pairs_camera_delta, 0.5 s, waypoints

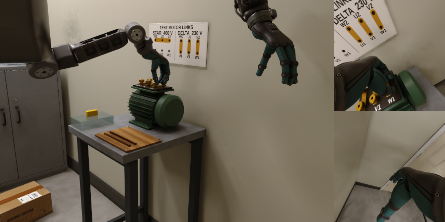R 287 -94 733, 0 95 30, 41 27 -87, 96, tips 15 -12 123, 21 106 124, 4 106 125, -13 107 122. L -25 -123 1143, 4 98 20, -74 17 -65, 20, tips 15 -29 124, 21 -65 125, 5 -62 124, -12 -62 121. Base. Camera 370, 2 -97 -26

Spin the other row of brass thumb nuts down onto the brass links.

R: position x=-2 y=+1 z=+1 rotation rx=+0.0 ry=+0.0 rz=+0.1 | L: position x=-80 y=-21 z=+82 rotation rx=+0.6 ry=+0.0 rz=+0.9 grip=+1 thumb thumb_x=-1 thumb_y=-1 thumb_z=+0 index index_x=+0 index_y=-1 index_z=+1 middle middle_x=-1 middle_y=-4 middle_z=+2 ring ring_x=-1 ring_y=-4 ring_z=+0 | base forward=+0 left=+0 turn_left=+0.1
